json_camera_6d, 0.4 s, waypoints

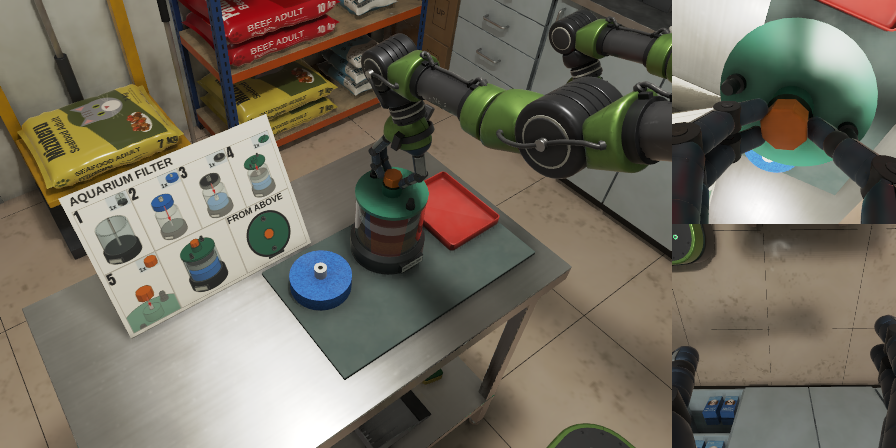R 543 -212 1315, 0 67 74, -65 -56 51, 126, tips 0 -75 146, 12 74 147, -12 74 147. L 111 -95 1092, -15 59 80, 77 58 -28, 27, tips 0 24 145, 12 -20 146, -12 -20 146. Base. Camera 966, 0 -67 -74
{"right": {"position": [0.543, -0.212, 1.315], "rotation": [-0.762, 0.478, -0.437, -0.648, -0.565, 0.512], "gripper": 0.126, "thumb": [0.000, -0.075, 0.146], "index": [0.012, 0.074, 0.147], "middle": [-0.012, 0.074, 0.147]}, "left": {"position": [0.111, -0.095, 1.092], "rotation": [0.624, -0.569, 0.535, 0.767, 0.576, -0.281], "gripper": 0.027, "thumb": [0.000, 0.024, 0.145], "index": [0.012, -0.020, 0.146], "middle": [-0.012, -0.020, 0.146]}, "base": [0.000, 0.000, 0.000]}

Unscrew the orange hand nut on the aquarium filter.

{"right": {"position": [0.543, -0.212, 1.315], "rotation": [-0.762, 0.478, -0.437, -0.648, -0.564, 0.512], "gripper": 0.126, "thumb": [0.000, -0.075, 0.146], "index": [0.012, 0.074, 0.147], "middle": [-0.012, 0.074, 0.147]}, "left": {"position": [0.111, -0.095, 1.092], "rotation": [0.399, -0.674, 0.622, 0.903, 0.408, -0.136], "gripper": 0.013, "thumb": [0.000, 0.011, 0.141], "index": [0.012, -0.013, 0.144], "middle": [-0.012, -0.014, 0.144]}, "base": [0.000, 0.000, 0.000]}
